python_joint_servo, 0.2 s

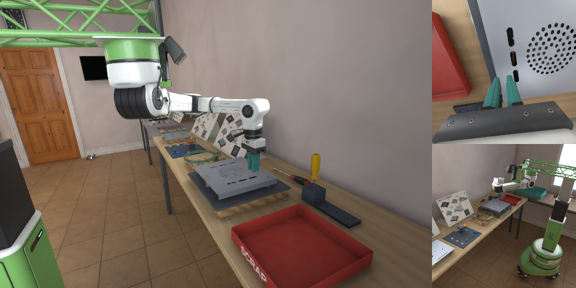R joints -56 81 95 116 -79 -89 -61, 707 -19 145, 2 0 -100, -1 100 0, 15. Torso joints 456. Base. Camera 290 -669 479, 36 89 -29, 92 -39 -5
arm.servo_j([-0.975, 1.420, 1.651, 2.030, -1.385, -1.557, -1.068])
arm.gripper.move(0.015)
torso.move(0.456)
base.move(0.000, 0.000, 0.000)

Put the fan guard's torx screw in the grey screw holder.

arm.servo_j([-1.120, 1.419, 1.675, 2.160, -1.377, -1.565, -1.055])
